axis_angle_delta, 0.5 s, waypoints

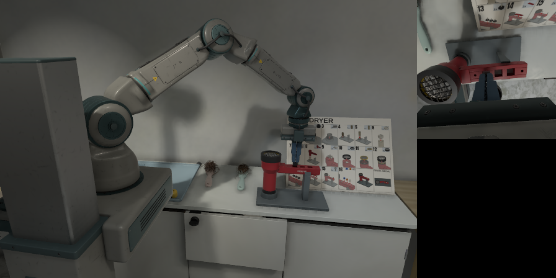R 446 -495 167, 1 0 -100, 3 -100 0, 2. Base. Camera -568 -400 557, 93 20 -31, 21 -98 -2

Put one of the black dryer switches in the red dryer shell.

position: 0.0 0.0 -0.4; rotation: -0.88 -0.40 0.25 0.1; gripper: 0.0
base: 0.0 0.0 0.0
